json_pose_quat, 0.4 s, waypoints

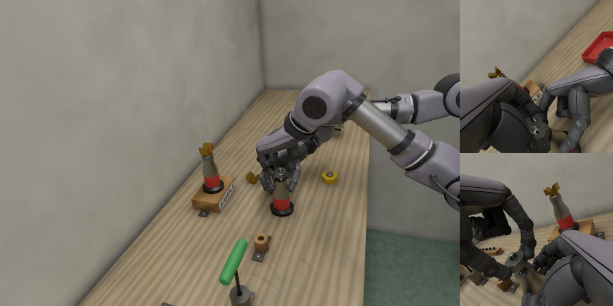R 661 178 67, -31 84 -45, 94 34 0, 31, tips 15 24 124, 22 69 126, 5 72 125, -12 42 56, -28 40 51. L 661 181 117, -1 1 -100, -99 13 1, 22, tips 15 -26 124, 22 -63 125, 5 -63 124, -12 -43 56, -28 -40 51. Base. Camera 415 735 522, 49 -72 -49, -86 -50 -13
{"right": {"position": [0.661, 0.178, 0.067], "rotation": [0.430, -0.490, -0.697, -0.300], "gripper": 0.031, "thumb": [0.015, 0.024, 0.124], "index": [0.022, 0.069, 0.126], "middle": [0.005, 0.072, 0.125], "ring": [-0.012, 0.042, 0.056], "little": [-0.028, 0.040, 0.051]}, "left": {"position": [0.661, 0.181, 0.117], "rotation": [0.001, 0.660, -0.751, -0.004], "gripper": 0.022, "thumb": [0.015, -0.026, 0.124], "index": [0.022, -0.063, 0.125], "middle": [0.005, -0.063, 0.124], "ring": [-0.012, -0.043, 0.056], "little": [-0.028, -0.040, 0.051]}, "base": [0.000, 0.000, 0.000]}

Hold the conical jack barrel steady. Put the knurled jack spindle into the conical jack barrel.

{"right": {"position": [0.660, 0.178, 0.067], "rotation": [0.430, -0.492, -0.695, -0.300], "gripper": 0.017, "thumb": [0.018, 0.054, 0.114], "index": [0.021, 0.051, 0.120], "middle": [0.005, 0.058, 0.121], "ring": [-0.012, 0.042, 0.055], "little": [-0.027, 0.040, 0.051]}, "left": {"position": [0.658, 0.180, 0.115], "rotation": [0.003, 0.249, -0.968, 0.000], "gripper": 0.007, "thumb": [0.018, -0.056, 0.113], "index": [0.021, -0.051, 0.121], "middle": [0.005, -0.049, 0.118], "little": [-0.027, -0.039, 0.051]}}
